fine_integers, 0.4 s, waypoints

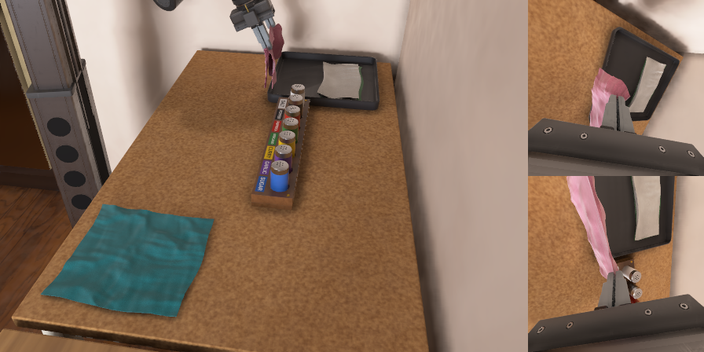R 471 -39 176, 40 -8 -91, 89 -18 41, 2. L 505 138 176, 40 -7 -91, 90 -17 41, 2. Base. Camera 302 -1282 677, 10 79 -61, 99 -13 0
47053,-3910,17633,21556,17711,3793,188,50530,13804,17611,21552,17801,3872,196,0,0,0

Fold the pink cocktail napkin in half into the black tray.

51110,-3322,17279,21724,17344,3794,0,54995,14203,17239,21702,17449,3848,576,-12,0,0
